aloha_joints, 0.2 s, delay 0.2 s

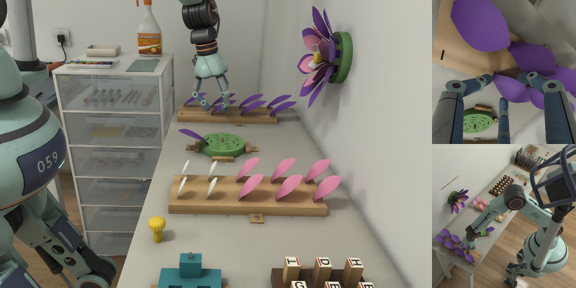R joints -45 39 106 -32 23 66, 378 360 54, 21 3 -98, 97 13 21, 52, tips 0 -32 146, 31 17 146, -30 17 147. Torso joints 290. Base. Camera 481 -534 365, -10 89 -44, 99 13 3
[-0.791, 0.685, 1.846, -0.557, 0.406, 1.148, 0.36, 0.000, -0.032, 0.146, 0.031, 0.017, 0.146, -0.030, 0.017, 0.147, 0.290, 0.000, 0.000, 0.000]

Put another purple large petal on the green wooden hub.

[-0.787, 0.685, 1.840, -0.548, 0.411, 1.136, 0.35, 0.000, -0.032, 0.146, 0.030, 0.017, 0.146, -0.029, 0.016, 0.147, 0.290, 0.000, 0.000, 0.000]
